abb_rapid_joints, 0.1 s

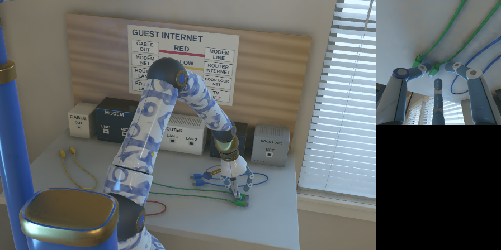R joints 10 38 -19 105 -1 26 -23, 503 -263 24, 11 -28 -95, 99 1 11, 33, tips 0 -25 147, 21 13 146, -21 12 146. Torso joints 505. Base. Camera -609 -237 848, 87 12 -47, 16 -99 4
MoveAbsJ [10.1,38.0,-19.2,105.0,-1.1,26.2,-22.8], vmax, fine, tool0;
g_MoveTo 33.3;
Set_thumb [0.0,-24.9,146.8];
Set_index [21.0,12.5,146.2];
Set_middle [-21.3,12.3,146.2];
Set_torso [505.0];
Set_base [0.0,0.0,0.0];

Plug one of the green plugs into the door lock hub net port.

MoveAbsJ [10.5,38.5,-18.9,104.8,-1.0,25.8,-23.0], vmax, fine, tool0;
g_MoveTo 33.9;
Set_thumb [0.0,-24.6,146.9];
Set_index [21.3,12.8,146.3];
Set_middle [-21.6,12.5,146.4];
Set_base [0.0,0.2,0.0];
